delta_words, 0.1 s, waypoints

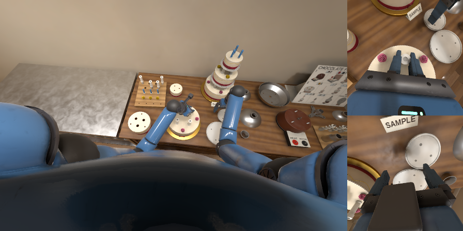R 350 744 389, 0 100 0, 99 0 -11, 94. L 120 706 379, 54 78 34, 53 0 -85, 23. Base. Camera 854, 0 90 43, 100 0 0

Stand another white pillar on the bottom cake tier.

R up 1 L down 5 tipaway 0 open 21 B500500500
